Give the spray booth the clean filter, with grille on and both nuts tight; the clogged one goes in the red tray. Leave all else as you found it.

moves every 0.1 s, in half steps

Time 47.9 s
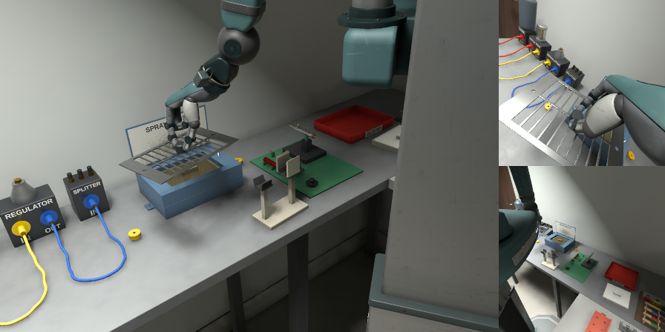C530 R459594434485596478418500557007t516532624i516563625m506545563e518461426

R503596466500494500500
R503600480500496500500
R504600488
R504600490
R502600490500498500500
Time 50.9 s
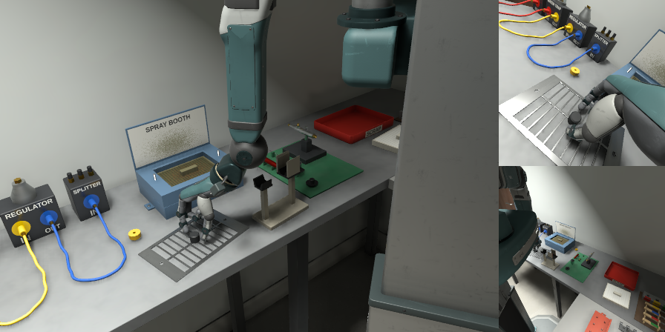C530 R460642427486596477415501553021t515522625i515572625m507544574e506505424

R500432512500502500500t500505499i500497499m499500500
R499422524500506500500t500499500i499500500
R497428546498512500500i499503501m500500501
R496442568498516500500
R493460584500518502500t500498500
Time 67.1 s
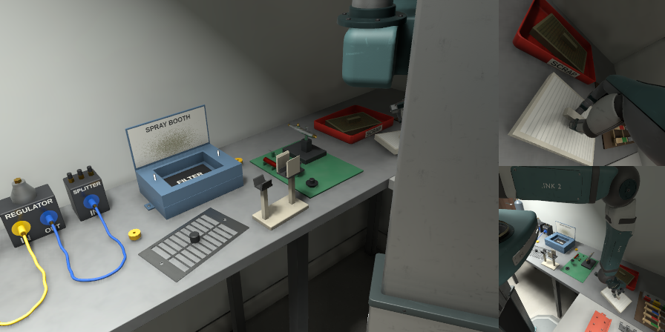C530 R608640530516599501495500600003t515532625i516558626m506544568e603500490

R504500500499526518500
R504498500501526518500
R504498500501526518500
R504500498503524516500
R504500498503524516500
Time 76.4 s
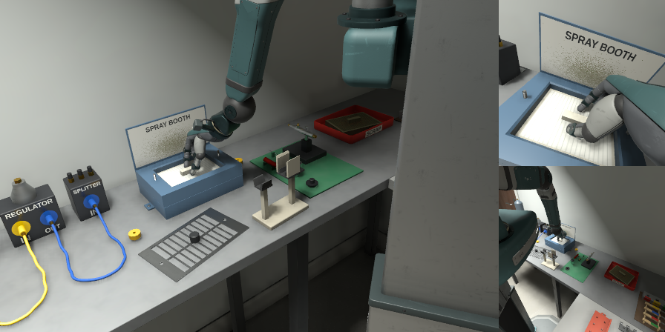C530 R451632482462590480451498587019t516522624i515569626m507544569e517505451

Rt499492500i500502500m500500502
Rm500500502
Rm500500502
Rt499499500m500500502
Rt499500500i500499500
Rt499501500m499500502
Rt499502500
R502498500t499498500i500504500
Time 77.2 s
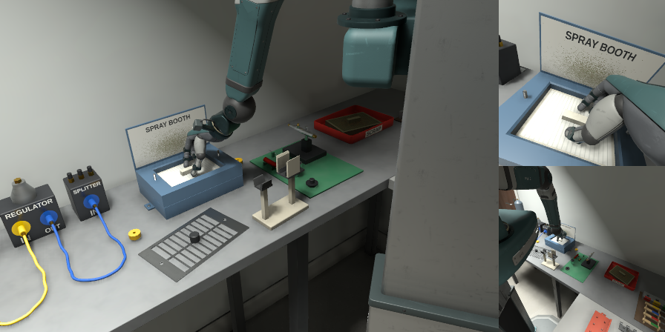C530 R451632482462590480451498587023t515518624i515570626m506544573e517505451

R502482496m500499501
R502466486500496500500t500499500
R507460458502490496500t500503500
R514464430504484494500
R517476412504480494500
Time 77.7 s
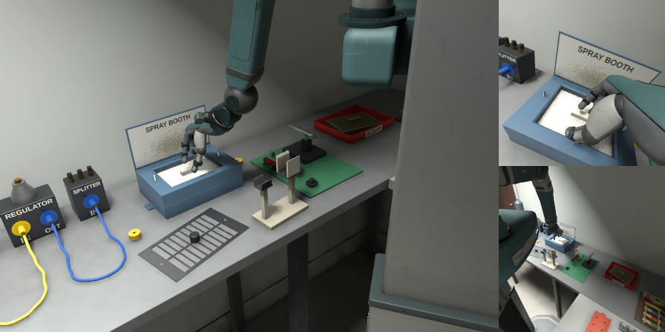C530 R453624472466592479444498583024t515519624i515574626m506543574e515495448

R517486406504478492500
R517494404504476492500
R517500404504476492500
R517508404504476494500
R517518404504476494500
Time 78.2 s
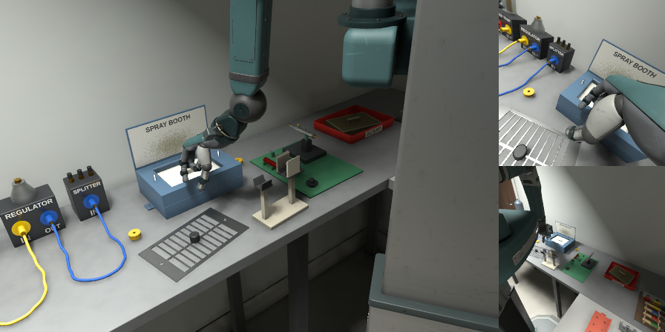C530 R459624447477595478427498568023t515520624i515574626m506543574e511489437

R515534412504478494500
R512548426502480494500
R510546444502484496500
R507536460502490498500
R503520478
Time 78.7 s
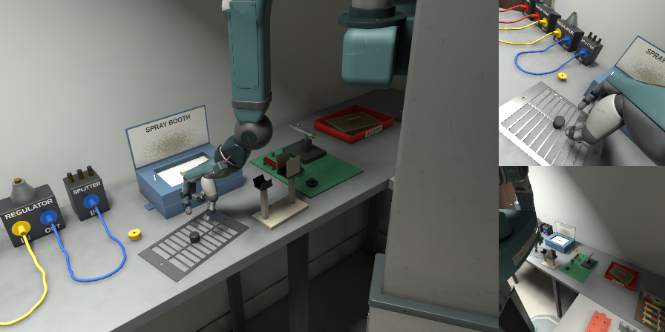C530 R462634432484596477418500557023t515520624i515574626m506543574e507497428

R500506490500498500500
hold
hold
R498512496i500498500
R494524490500498500500t500504500i500494499m500500499
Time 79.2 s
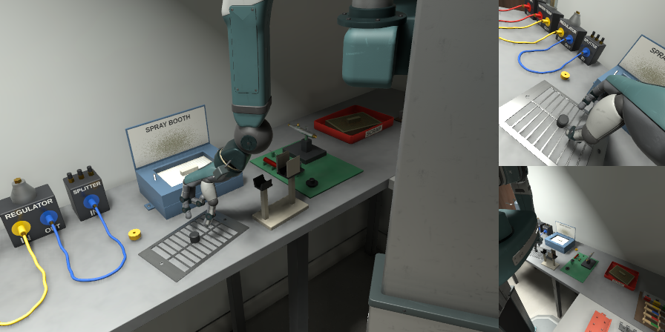C530 R462635431484596477418500557023t515520624i515573626m506543574e507498427

R490534486500496500500t500503500i500497500m500501500
R489536484500496500500t500504499i500495499
R492530486t500503500i500499500m500500501
R494522490500498500500t500504499i500495499m500499500
Rt500501501i500500501m500500501
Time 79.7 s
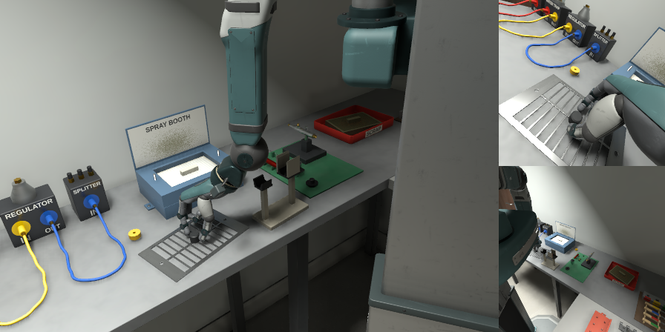C530 R459644427485596476416500554015t515525624i516567625m506543574e506507424

R500504498t500503499i500495499m500500499
R500500500500500500500t500498500i500501500m500501500
Rt500504499i500495499m500500499
Rt500502501i500498501m500500501
hold
Rt500502501i500497501
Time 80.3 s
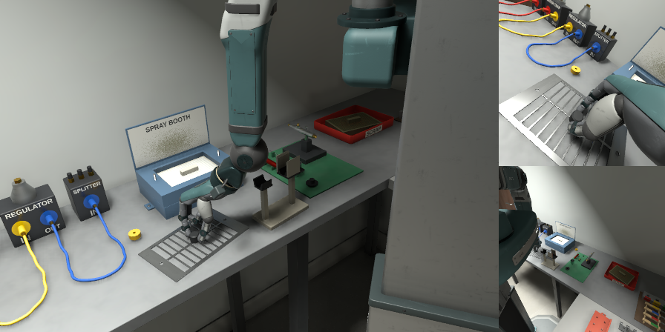C530 R459644427485596476416500554011t515528624i516564626m506543574e506507424

Rt500504500i500495500
Rt500505500i500494500
Rt500502500i500496499
Rt500508498i501490497m500500498
Rt501514495i502485494m500500497
Rt502517495i503484494
Rt502518495i503483494m500500497
Rm500500497
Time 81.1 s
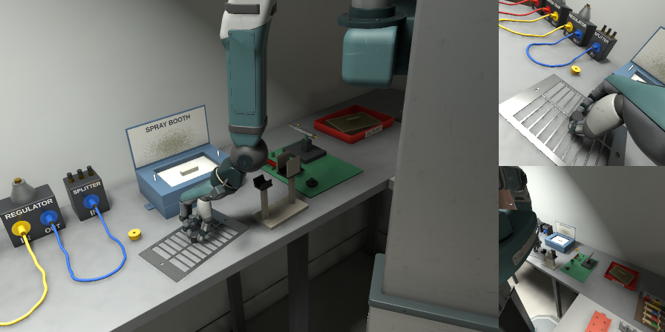C530 R459644427485596476416500554007t515530624i516561625m506544572e506507424

Rm500500497
Rt502517495m500500497
hold
R500486500m500500497
R500466502
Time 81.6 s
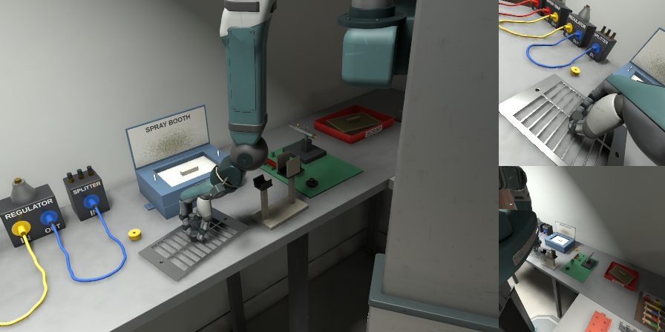C530 R459642427485596476416500554007t515530625i516561626m506544567e506506424

R500440504m500500497
R500414506
R498400506m500500497
R500396506
R500396508500502498500
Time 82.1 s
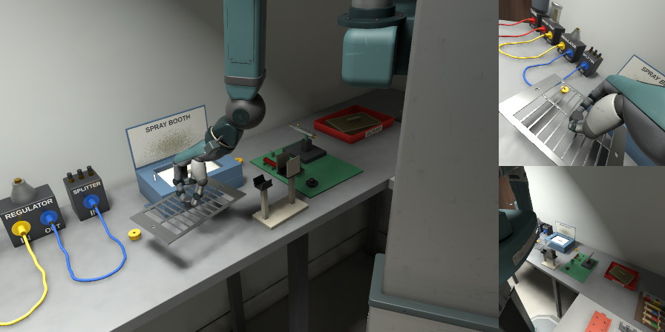C530 R459618429485596477416500555007t515530625i516561626m507544563e508485425

R498394508
R498396514
R497400524502504500500
R493410542502506498500
R488424564502508498500
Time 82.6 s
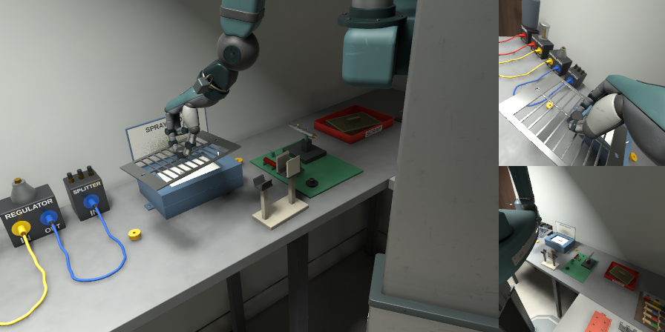C530 R458593437485596479418500558007t515530625i516561626m507544563e518461426

R485444582502510498500
R485466594504512496500
R485484600504512496500
R485498604504512498500
R485514602504510498500
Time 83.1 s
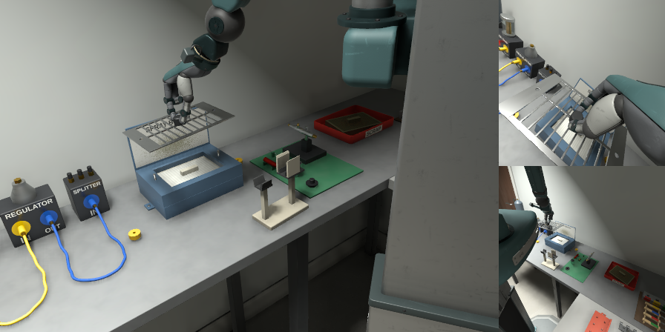C530 R453587462485597483425500566007t515530625i516561626m507544563e523458436

R485530598504510496500
R487550586502508498500
R492572564502506498500
R497588542502504500500
R499596526502502500500
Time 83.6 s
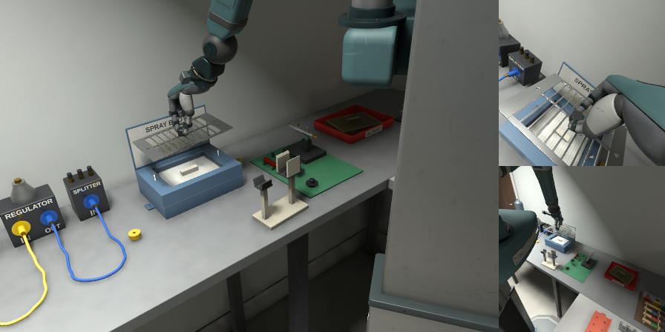C530 R450605479487598485429501570007t515530625i516561626m507544563e519475446

R501588516
R502570510
R502544504
R502518500
hold
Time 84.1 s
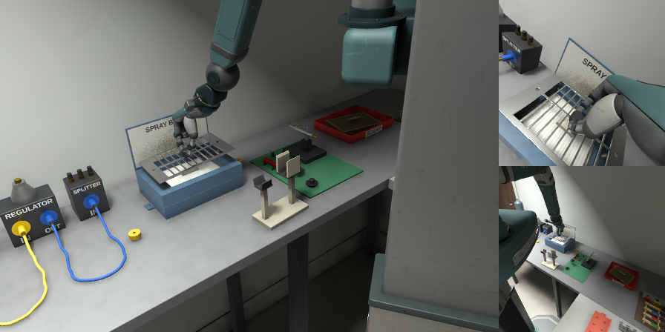C530 R450618481487598486429501570007t515530625i516561626m507544563e517490449

hold
hold
R500506502502498500500
R498514502504496500500
R498518500
R498518500
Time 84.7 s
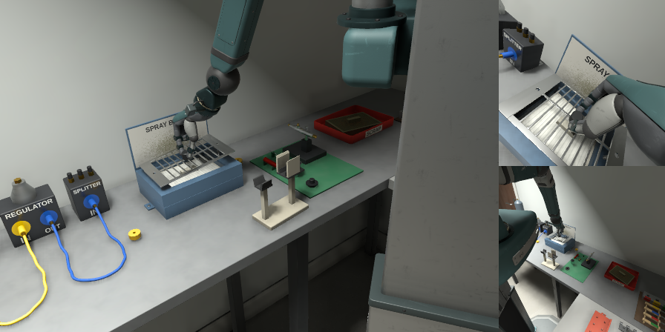C530 R450621481487598487428499569007t515530625i516561626m507544563e517492449

R502518500
R502518500
R502518500
R502516500
R502508502
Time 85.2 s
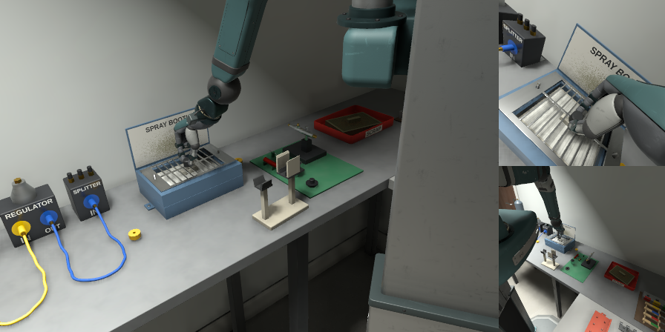C530 R450626481487598487428499569007t515530625i516561626m507544563e516497449

hold
R502500500
hold
Rt501513496i502487496m500501500
Rt500504499i500496499
Rt500499500i500501500m500499500
Rt500497500i500503500m500499500
Rt500495500i500505500
